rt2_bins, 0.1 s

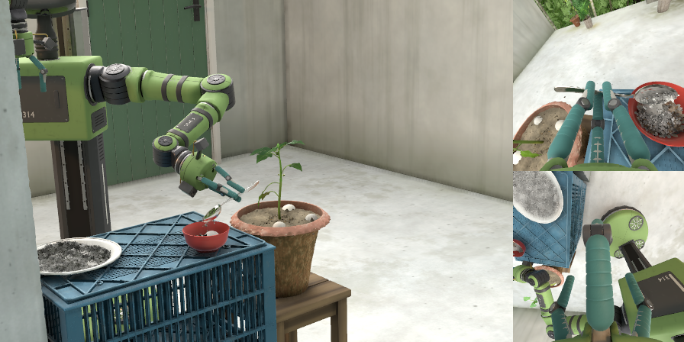R 406 77 976, 0 0 -100, 0 -100 0, 102. L 452 613 733, 41 84 -36, 91 -39 12, 15. Camera 2218 941 1262, -96 -15 -26, -15 99 -4

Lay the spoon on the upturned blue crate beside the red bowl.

0 128 128 128 128 128 128 0 128 127 128 140 122 122 255
